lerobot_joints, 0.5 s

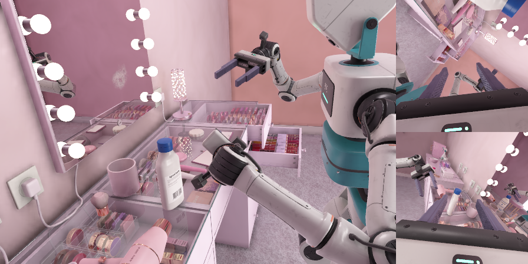R joints 51 46 -19 131 -99 61 -3, 457 -63 1170, 52 83 -22, 85 -48 21, 80. L joints 19 61 -3 109 -51 73 -102, 420 191 1038, 14 -94 -30, 72 -11 68, 80. Torso joints 308. Camera 298 912 1401, 26 -88 -40, -97 -24 -9
{"right_j1.pos": 50.7, "right_j2.pos": 45.9, "right_j3.pos": -18.8, "right_j4.pos": 130.6, "right_j5.pos": -98.9, "right_j6.pos": 60.8, "right_j7.pos": -3.4, "right_grip.pos": 63, "left_j1.pos": 19.3, "left_j2.pos": 61.3, "left_j3.pos": -3.1, "left_j4.pos": 109.5, "left_j5.pos": -50.8, "left_j6.pos": 73.0, "left_j7.pos": -101.9, "left_grip.pos": 63, "t1.pos": 308.3}

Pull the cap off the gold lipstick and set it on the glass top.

{"right_j1.pos": 42.4, "right_j2.pos": 44.4, "right_j3.pos": -22.6, "right_j4.pos": 128.2, "right_j5.pos": -101.8, "right_j6.pos": 56.1, "right_j7.pos": -9.7, "right_grip.pos": 53, "left_j1.pos": 41.5, "left_j2.pos": 51.3, "left_j3.pos": -21.2, "left_j4.pos": 109.2, "left_j5.pos": -65.1, "left_j6.pos": 79.3, "left_j7.pos": -104.7, "left_grip.pos": 53, "t1.pos": 308.4}
